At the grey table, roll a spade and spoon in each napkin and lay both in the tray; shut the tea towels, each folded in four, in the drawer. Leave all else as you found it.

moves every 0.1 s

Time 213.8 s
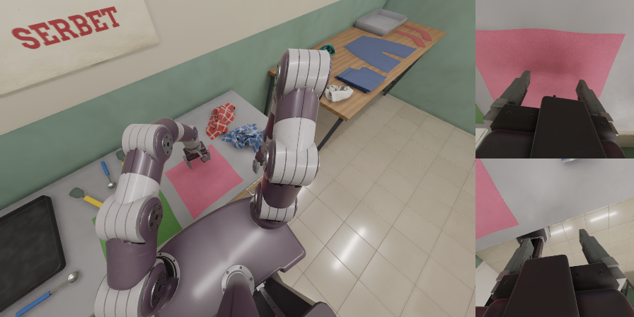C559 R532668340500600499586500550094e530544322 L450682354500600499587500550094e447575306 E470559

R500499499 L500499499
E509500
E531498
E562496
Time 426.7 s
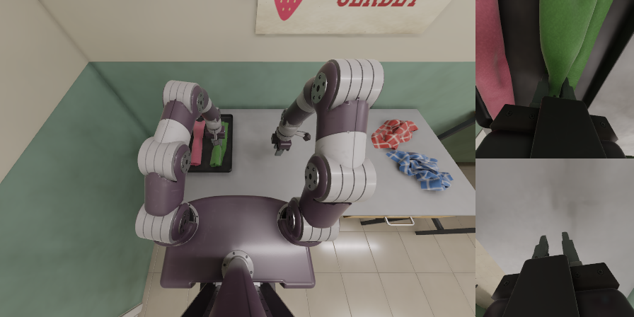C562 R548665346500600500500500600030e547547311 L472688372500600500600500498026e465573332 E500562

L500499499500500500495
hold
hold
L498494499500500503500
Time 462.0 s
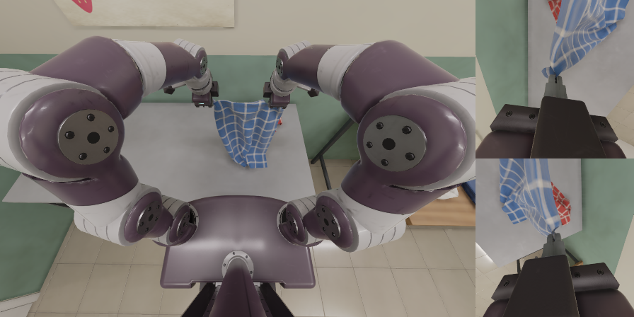C562 R531603360501591542503458591003e545529272 L475603362501591542497542409002e456529274 E500562

hold
hold
hold
R500498499 L500498499
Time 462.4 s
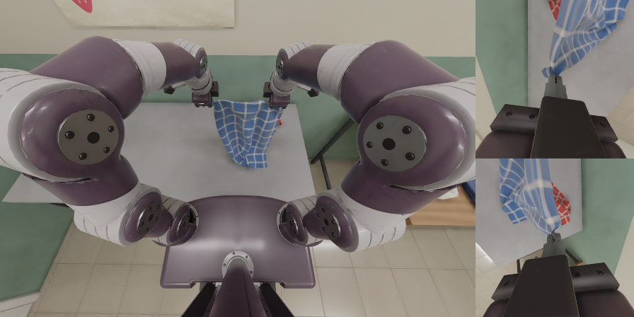C562 R531603360501591542503458591003e545529272 L475603362501591542497542409002e456529274 E500562

R500494499e500494500 L500494499e500494500
R500487499e500487500 L500488499e500487500
R500482499e500481500 L500482499e500481500
R500477499e500479500 L500477499e500478499
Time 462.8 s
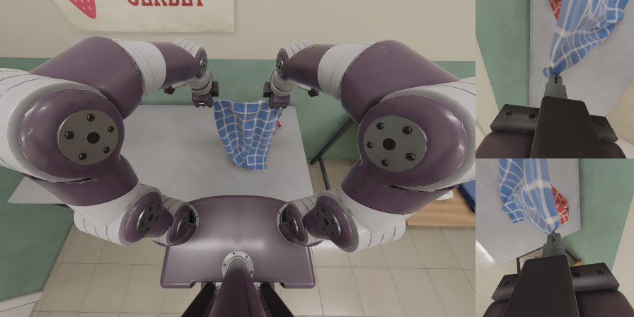C562 R531603360501591542503458591003e545530272 L475603362501591542497542409002e456530274 E500562

R500473499e500478499 L500473499e500478498
R500472499e500478498 L500472499e499478498
R500477499e500479499 L500476499e500479499
R500478499e500479500 L500479499e500479500
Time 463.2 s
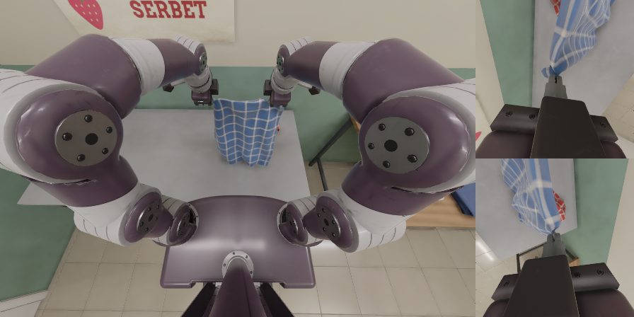C562 R531602360501591542503458591003e545530271 L475602362501591542497542409002e455530274 E500562

R500479499e500479500 L500479499e500479500
R500478499e500478500 L500479499e500478500
R500477499e500478500 L500477499e500478500
R500478499e500479500 L500478499e500479500
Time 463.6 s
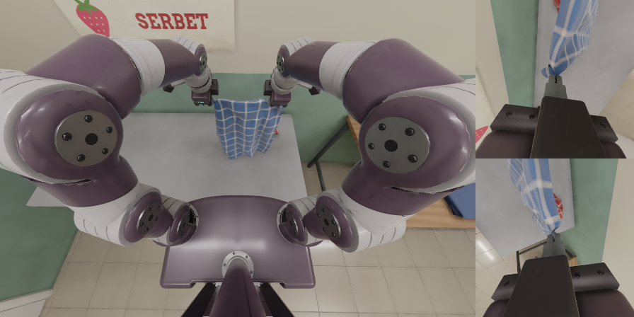C562 R531602360501591542503458591003e545530271 L475602362501591542497542409002e455530274 E500562

R500479499e500479500 L500479499e500479500
R500480499e500479500 L500479499e500479500
R500479499e500479500 L500479499e500479500
R500477499e500479500 L500478499e500479500
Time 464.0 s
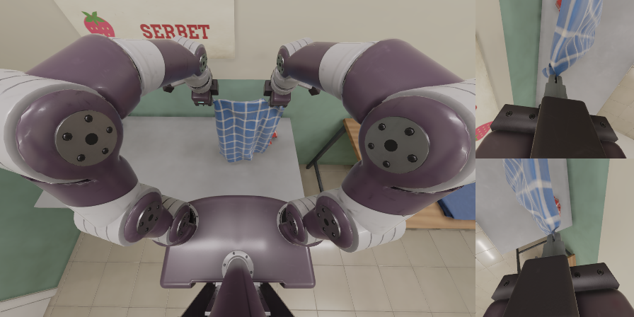C562 R531602360501591542503458591003e545530271 L475602362501591542497542409002e455530274 E500562

R500478499e500479500 L500479499e500479500
R500483499e500479501 L500482499e500479501
R500488499e499482502 L499488499e500482501
R500494499 L499494499
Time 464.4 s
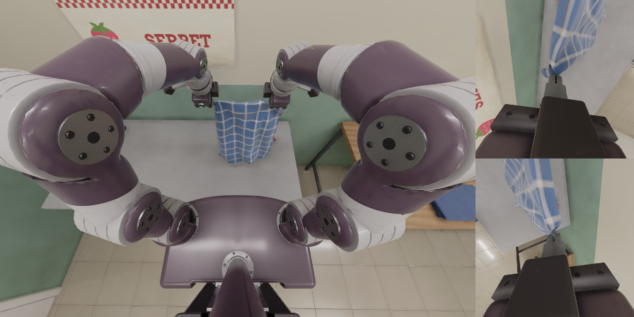C562 R531604360501591542503458591003e545529272 L475604362501591542497542409002e456529274 E500562

hold
hold
hold
hold
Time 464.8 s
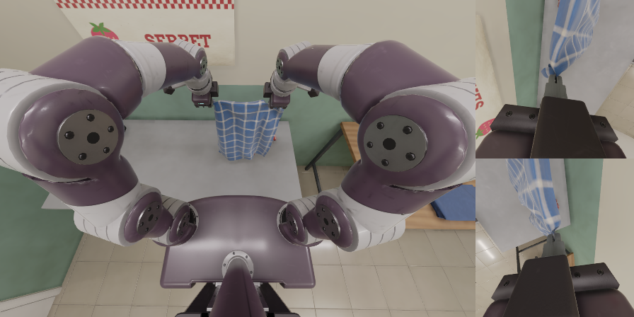C562 R531604360501591542503458591003e545529272 L475603362501591542497542409002e456529274 E500562

L500499499
hold
R504499500 L496499500
R508499500501499499500 L493499500501500500500
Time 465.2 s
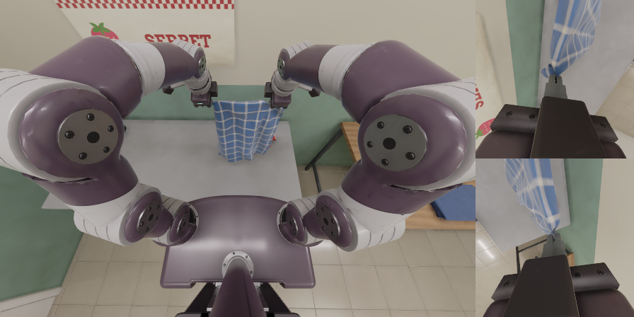C562 R532604360501591542503458591003e545529272 L474603362501591542497542409002e455529274 E500562

R510498499 L490499500
R511498499 L489499499
R511499499 L490499499
R509499499 L491499499
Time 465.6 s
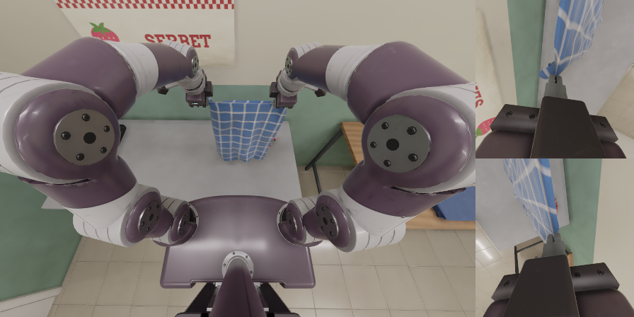C562 R536603360500590543502457590003e546529271 L470603362503590543497543410002e455529274 E500562

R507499499 L493499499
hold
hold
hold
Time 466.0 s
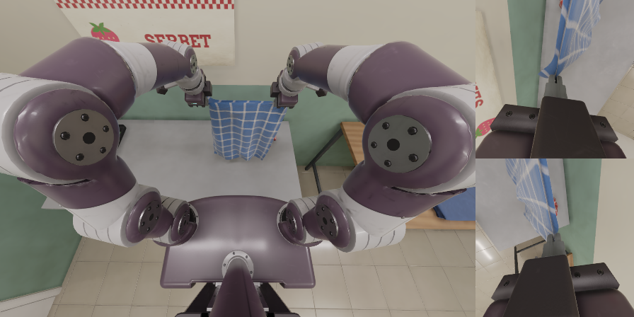C562 R536603360499590543502457590003e546529271 L470603362503590543497543410002e455529273 E500562

hold
hold
hold
hold
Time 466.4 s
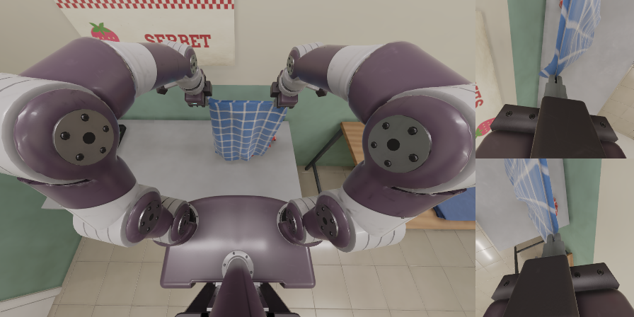C562 R536603360499590543502457590003e546529271 L470603362503590543497543410002e455529273 E500562

hold
hold
hold
hold
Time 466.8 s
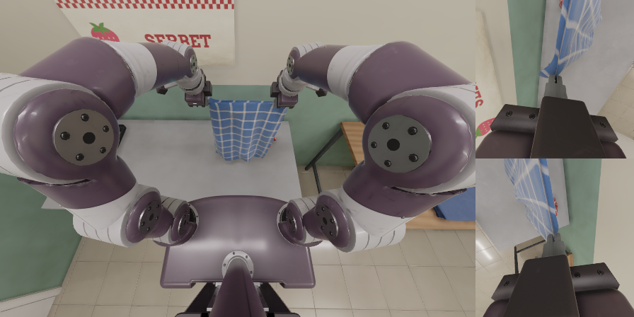C562 R536603360499590543502457590003e546529271 L470603362503590543497543410002e455529273 E500562

hold
hold
hold
hold
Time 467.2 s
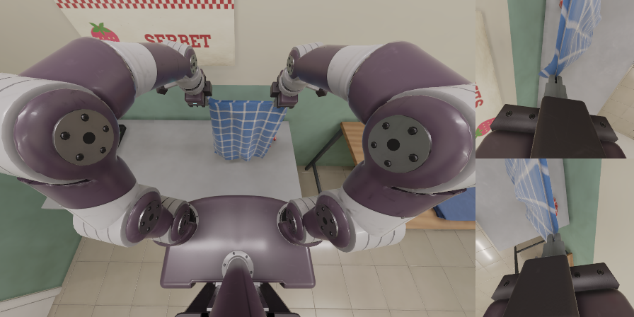C562 R536603360499590543502457590003e546529271 L470603362503590543497543410002e455529273 E500562

hold
hold
hold
hold
hold
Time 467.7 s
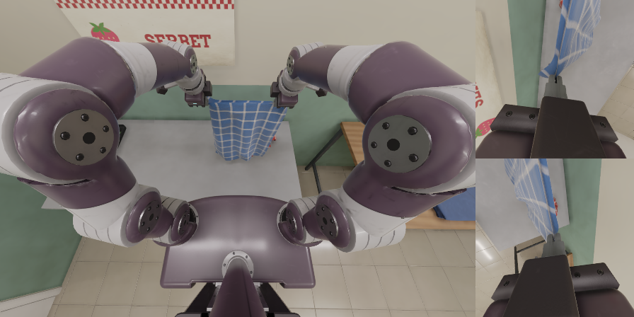C562 R536603360499590543502457590003e546529271 L470603362503590543497543410002e455529273 E500562

hold
hold
hold
hold
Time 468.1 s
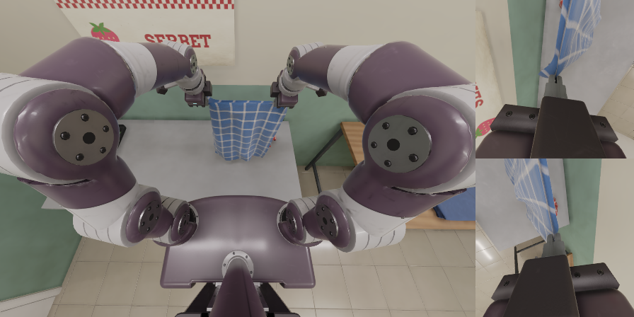C562 R536603360499590543502457590003e546529271 L470603362503590543497543410002e455529273 E500562

hold
hold
hold
hold
R502500499 L497500499
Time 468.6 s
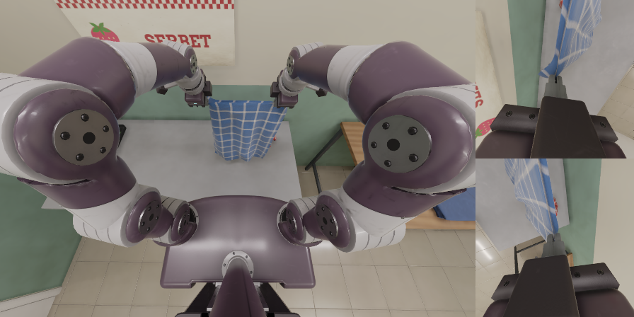C562 R536603360499590543502457590003e546529271 L470603362503590543497543410002e455529273 E500562

R499500499 L501500498
R497500499 L503500498
R496500499 L504499499
R497499499
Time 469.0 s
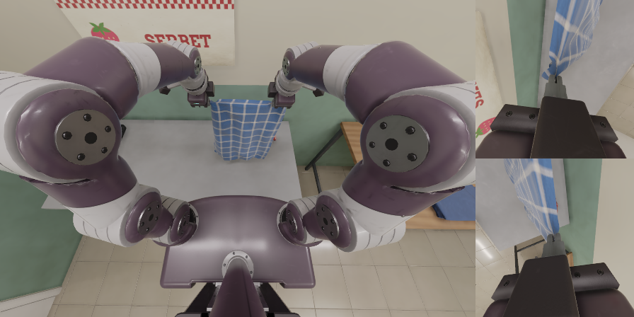C562 R534603360501590543502457590003e546529271 L472603362502590543497543410002e455529274 E500562

R499499499
hold
hold
hold
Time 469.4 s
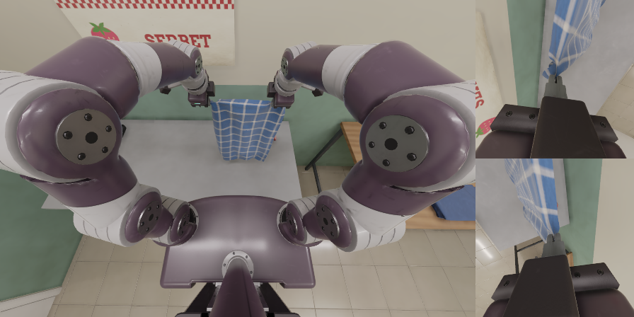C562 R534603360501590543502457590003e545529271 L472603362501590543497543410002e455529274 E500562

hold
hold
hold
B499504500
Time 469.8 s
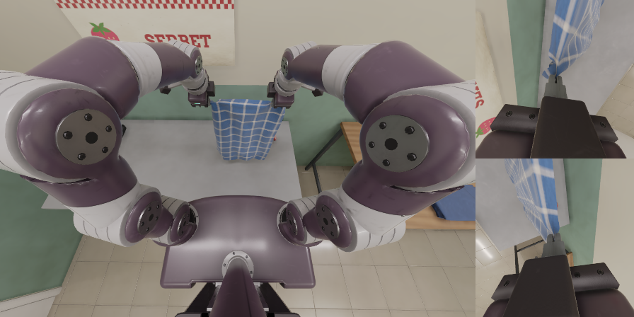C562 R534603360501590543502457590003e545529271 L472603362501590543497543410002e455529274 E500562

B498513500
L498500498 B496523499
B494533499
B492542499
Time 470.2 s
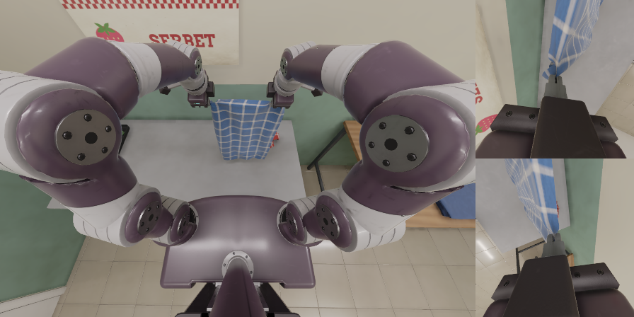C562 R533604360501590543502457590003e543529271 L471604362501591542497542410002e453529273 E500562

B491550499
B490556498
B490560498
B489564499
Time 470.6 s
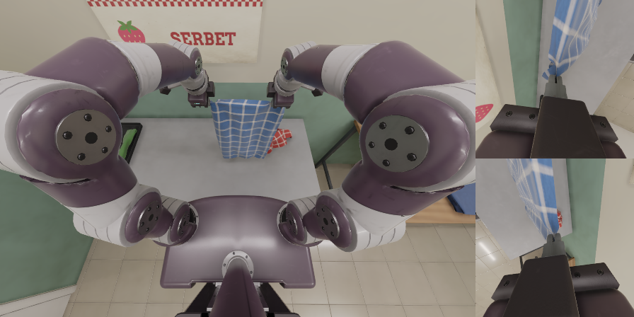C562 R534603360501590543502457590003e545529271 L472604362501590543497543410002e455529274 E500562

L499499499 B489565499
B489564498
B489562498
B489558499
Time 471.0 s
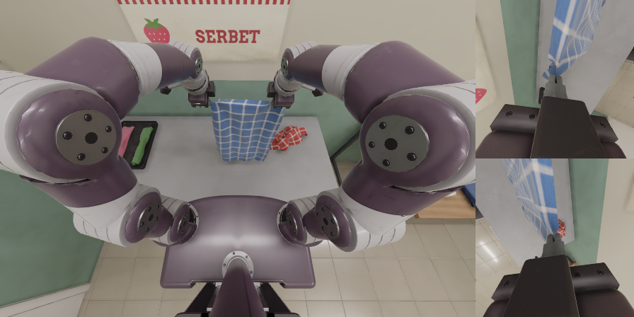C562 R534603360502590543502457590003e546529271 L472604362502590543497543410002e456529274 E500562

B490554499
B492547498
B494538499
B495529499
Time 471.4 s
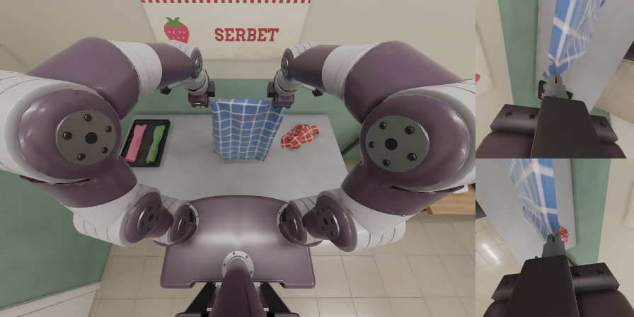C562 R534603361502590543502457590003e547529272 L473603362502590543497543410002e457529274 E500562

B496519500
B498509500
hold
hold
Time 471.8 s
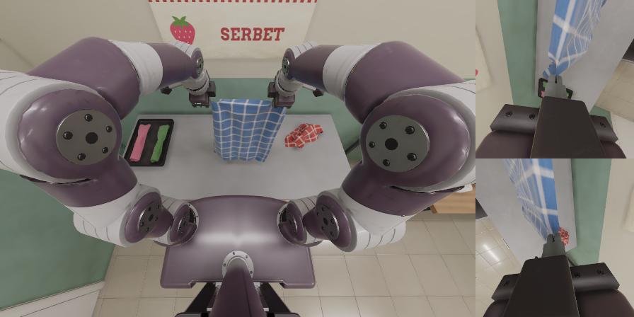C562 R535603360502590543502457590003e547529271 L473603362502590543497543410002e456529274 E500562

hold
hold
hold
hold
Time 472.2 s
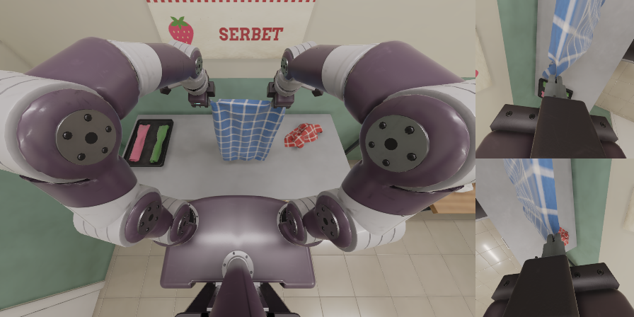C562 R534603360501590543502457590003e545529271 L472604362501591543497543410002e455529274 E500562

hold
hold
hold
hold
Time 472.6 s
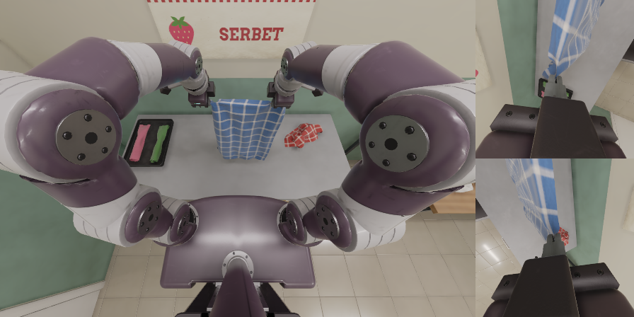C562 R534603360501590543502457590003e545529271 L472604362501590543497543410002e455529274 E500562

hold
hold
hold
hold
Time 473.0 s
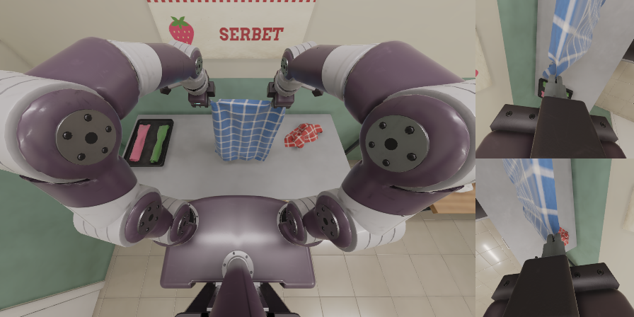C562 R534603360501590543502457590003e546529271 L472604362501590543497543410002e455529274 E500562

hold
hold
hold
hold
